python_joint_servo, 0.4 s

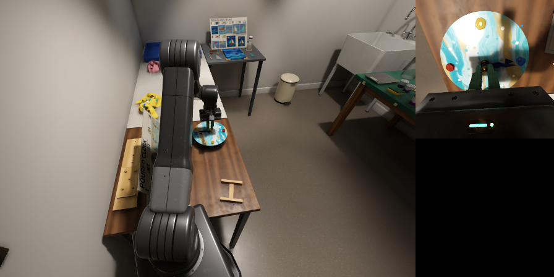R joints 28 60 68 0 52 -13, 559 -344 89, 0 0 -100, 26 96 0, 11. Torso joints 533. Base. Camera -95 -35 775, 62 -28 -73, -41 -91 0
arm.servo_j([0.495, 1.043, 1.186, 0.000, 0.909, -0.227])
arm.gripper.move(0.011)
torso.move(0.533)
base.move(0.000, 0.000, 0.000)

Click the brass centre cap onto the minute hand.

arm.servo_j([0.495, 1.054, 1.185, 0.000, 0.899, -0.227])
arm.gripper.move(0.000)
